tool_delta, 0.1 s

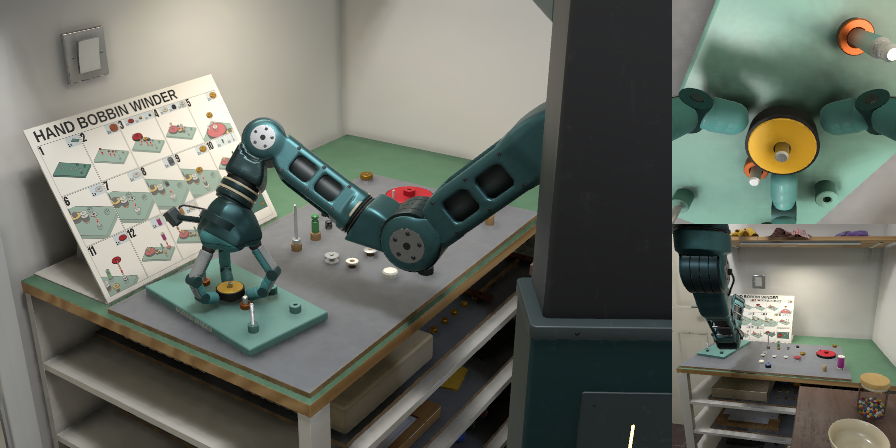R -175 633 1166, -5 100 -1, 70 4 71, 49, tips 0 -33 138, 29 17 138, -28 16 138. Base. Camera 664, -1 40 91, 100 2 0

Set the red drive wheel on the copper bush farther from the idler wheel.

R500500491500500500499t500500500i500500500m500500500 B500500500
